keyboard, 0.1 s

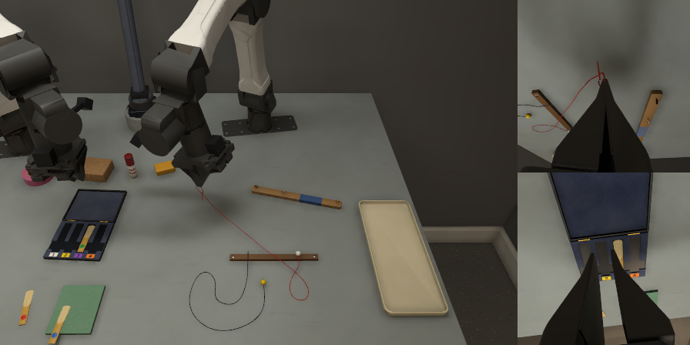R -357 554 581, 2 99 -13, 100 -2 4, 14. L -123 578 587, 25 96 -10, 44 -3 90, 0. Camera 656, 0 68 73, 100 0 0

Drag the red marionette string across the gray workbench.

L> a11 f9 w12 q5 l1
